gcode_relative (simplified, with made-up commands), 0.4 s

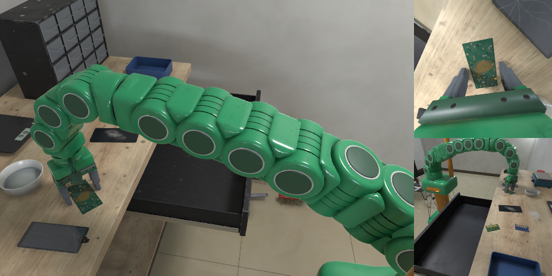R 201 804 165, 0 0 -100, -78 63 0, 68. Camera -275 389 804, 76 13 -64, 18 -98 1

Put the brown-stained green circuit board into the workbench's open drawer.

G91 G1 X-0.3 Y-0.5 Z0.1 A0.0 B0.0 C0.0 S47.0
